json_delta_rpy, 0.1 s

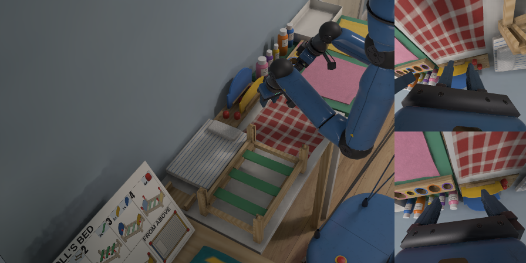R 510 -73 160, 49 8 -87, -17 99 0, 94. L 487 130 152, 35 -18 -92, 40 92 -3, 32. Base. Camera -254 1136 1312, 52 -46 -72, -72 -68 -9

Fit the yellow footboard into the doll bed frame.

{"left": {"position": {"x": 20.4, "y": -20.1, "z": -3.4}, "rotation": {"roll": -0.2, "pitch": -1.2, "yaw": -2.2}}}
